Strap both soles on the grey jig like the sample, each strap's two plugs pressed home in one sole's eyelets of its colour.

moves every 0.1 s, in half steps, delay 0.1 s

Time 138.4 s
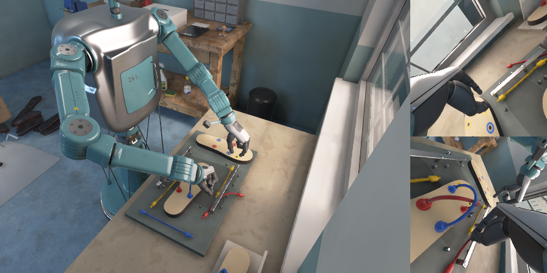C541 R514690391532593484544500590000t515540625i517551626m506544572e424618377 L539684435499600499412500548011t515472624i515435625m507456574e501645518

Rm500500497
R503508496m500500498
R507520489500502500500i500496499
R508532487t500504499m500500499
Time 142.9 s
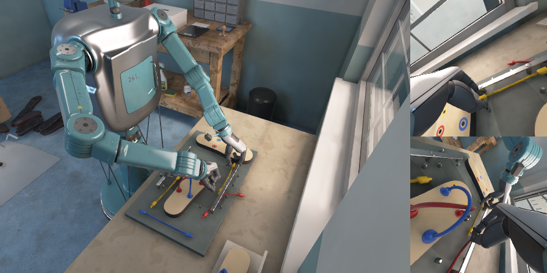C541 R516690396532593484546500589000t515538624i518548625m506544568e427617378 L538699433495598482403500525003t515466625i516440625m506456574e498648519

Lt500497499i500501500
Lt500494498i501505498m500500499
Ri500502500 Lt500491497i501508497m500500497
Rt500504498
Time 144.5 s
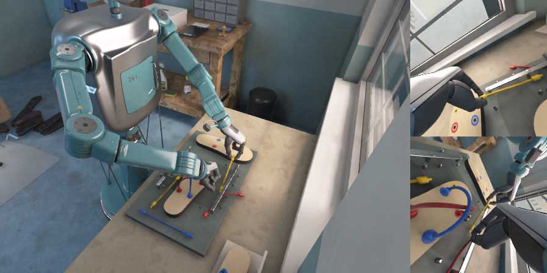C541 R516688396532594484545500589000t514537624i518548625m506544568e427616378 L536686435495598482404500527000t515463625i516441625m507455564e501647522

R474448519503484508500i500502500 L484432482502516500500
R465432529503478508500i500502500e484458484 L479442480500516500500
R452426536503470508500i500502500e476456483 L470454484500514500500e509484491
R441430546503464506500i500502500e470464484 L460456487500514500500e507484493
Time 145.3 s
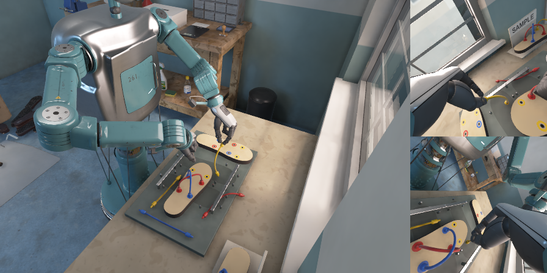C541 R494666413534594498503501600000t514537624i519548625m506544568e414605371 L520661430491598485416501554000t516458623i516446624m507455563e505640519

R443516540502480455500i500502500 L438468504502528500500
R461522525502492453500 L448488505500522502500t499501501i499498501m499502511
R481516512502498471500 L472500502500512502500t500500501i500500501
L492502501t500499501i500501501
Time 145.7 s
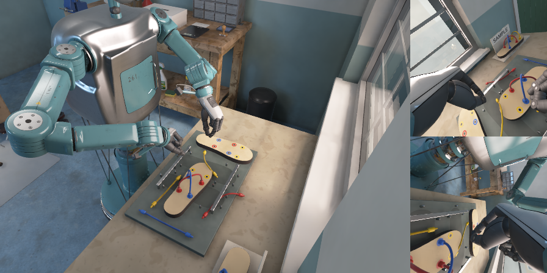C541 R486669419558581503494500600000t514537624i519548625m506544568e399609370 L510657431489599487425500566000t515459624i516444625m506457571e505641520

Li500503501
Li501504500
Lt500498499i500502499
Rt500502499i500503500 L500500500t500498499
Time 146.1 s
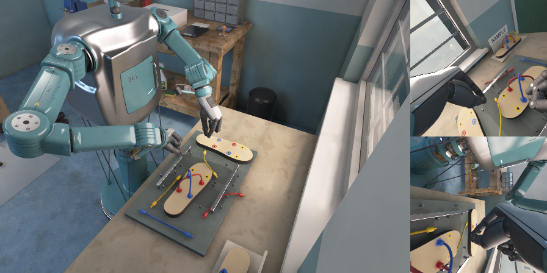C541 R486669419559581504494500600000t514537624i519548625m506544568e399610370 L510657431489599487425500566000t515458625i516446626m506457574e505641520

R500500500t500497500i499509502m500500502 Lt500503500i500497500
Rt500491500i498516502m500500505 Lt500510500i499493500
Rt500489500i498520502m500500506 Lt500512500i499491500
Rt500492500i498512499 Lt500509500
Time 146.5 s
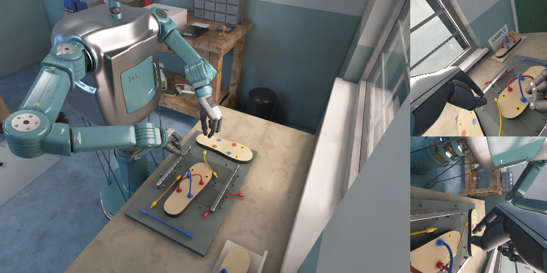C541 R486669420558581504494499600003t514532624i517558627m506543572e399610370 L510657431489598487425500566000t515464624i516442625m506457574e505641520

Rt500497501
Ri499500499
Rt500502500
R498498500i499500500 L500496500
R496494501t501502500 L500492502
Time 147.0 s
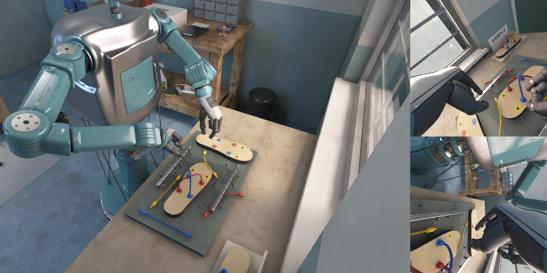C541 R486669420558581504494499600012t514527624i516566626m506544574e398609370 L510657431489598487425500566008t515470624i515437625m506456574e505640519

R492488499 L502486502
R490484499 L502482502
R490486499 L502484502
L500492502
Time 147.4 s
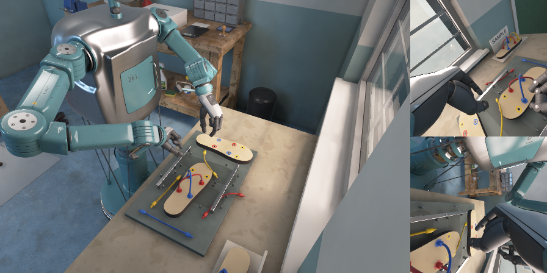C541 R485666419558581504494500600011t515529624i515566626m506544574e396608370 L510654431489598487425500566008t515470624i515437625m506456574e506639519

hold
L500500500
hold
R500500500500500498500 L500502500t500502500i500498500
R499502504499500492500t500501500 L499510508500494500500t500503500i500497500
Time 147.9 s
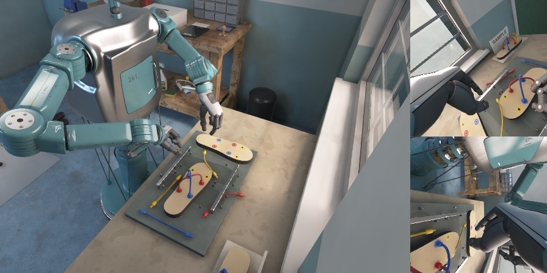C541 R484666419559581504494500600011t515529624i515566626m506544574e396608370 L510653431489598487425500566009t515471624i515436625m506456574e506639519

R499502506500500484500 L498522518498488500500
R497502508500500482500 L498542534496478502500
R497502506500500486500 L498558549497468504500
R499502504501500492500 L497572559495460505500
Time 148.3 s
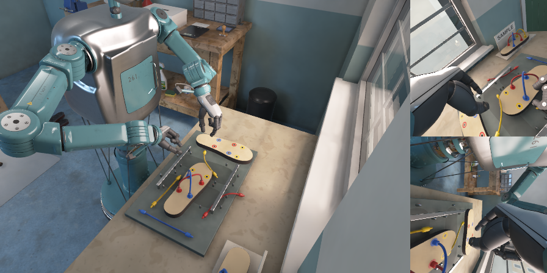C541 R484666421567574504494500600010t515530624i515566626m506544574e392609370 L510661438489598483416500554012t515473624i516434625m506456574e504646525

L496578563492458503500
L494582565494456503500
L494582563494458503500e465548559
L496574545494468501500e469534544
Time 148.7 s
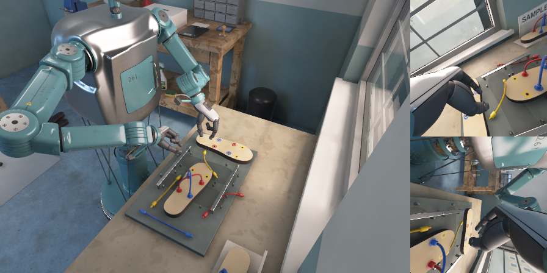C541 R484666421568573504494500600010t515530624i515566626m506544574e392610370 L509678451493597476403500526013t515473624i516434625m506456574e496658537

L497562523498480500500e475524527
L497544504500492500500e483512510
L499530496
L501514496
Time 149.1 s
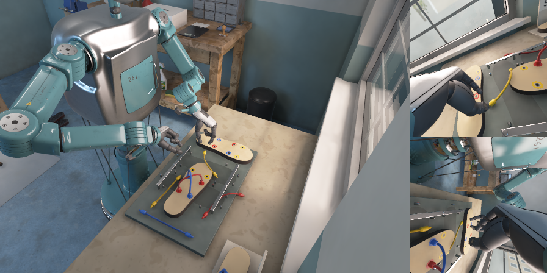C541 R484666421568573504494500600010t515530624i515566626m506544574e392609370 L508687453495596474401500517013t515473624i516434625m506456574e493661541

L500504498500500500500
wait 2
L500500500
L500508498502500500500
L499526492506498499500
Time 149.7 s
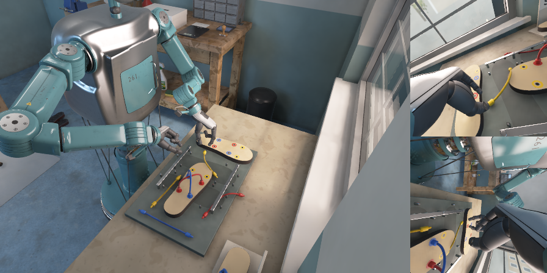C541 R484666421568573504494500600010t515530624i515566626m506544574e392609370 L508689453496597474401500517013t515473624i516434625m506456574e492661541

L498540488506498499500
L498542488
L499536492502500500500
L499524494
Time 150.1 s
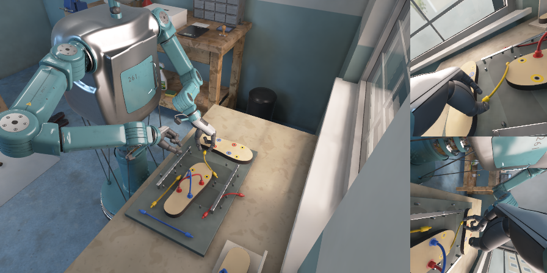C541 R484666421568573504494500600010t515530624i515566626m506544574e392609370 L508696451496597477401500516013t515473624i516434625m506456574e490662539

L499514496
hold
hold
hold
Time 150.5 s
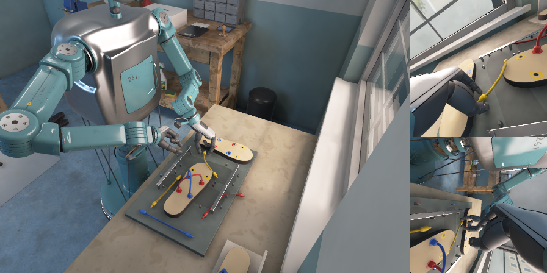C541 R484666421568573504494500600010t515530624i515566626m506544574e392609370 L508699450496597477401500516013t515473624i516434625m506456574e489662538

L500502500t500496500i500502500
Lt500494500i500505500
Lt500494500
Lt500494500i500505500
Lt500493499i500505500
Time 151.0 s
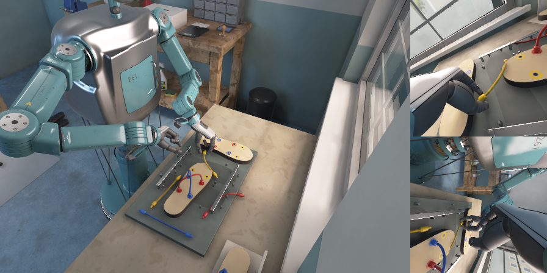C541 R484666421568573504494500600010t515530624i515566626m506544574e392609370 L508698450496597477401500516007t515470625i516438625m506457574e489662538

Lt500493499i500505500
Lt500493499i501506500
Lt500497499i500502499
Lt500494498i501506498m500500499
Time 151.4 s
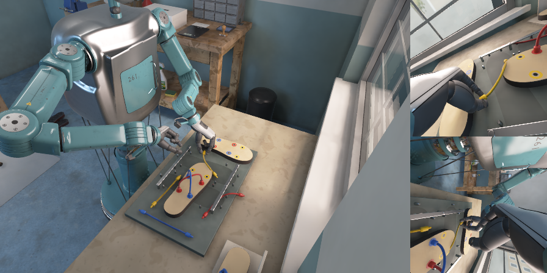C541 R484666421568573504494500600010t515530624i515566626m506544574e392609370 L508698450496597477401500516002t515467625i516442626m506457574e489662538

Lt500491497i501508497m501500497
L500496500
L500488500t500490497m500500497
L500478500t501492498i501507498m500500497
